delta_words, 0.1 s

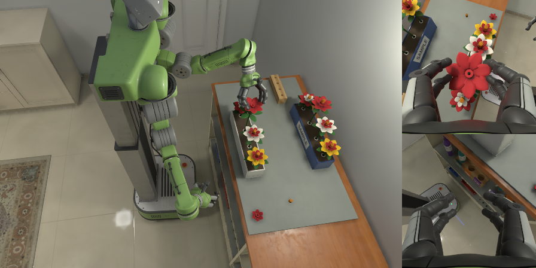R 53 1209 445, 34 78 52, 84 0 -55, 53, tips 18 -34 147, 18 35 147, -18 34 147, -18 -34 147. L 267 999 804, 25 82 -51, -90 0 -43, 65, tips 18 42 147, 18 -40 146, -18 -43 146, -18 44 147. Base. Camera 1314, 2 85 53, 100 -2 0

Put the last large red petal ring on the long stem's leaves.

R right 0 tipaway 0 close 1t500500500i500500500m500500500r500500500 L left 1 down 1 away 1 tipaway 0t500500500i500500500m500504500r500497500 B500500500
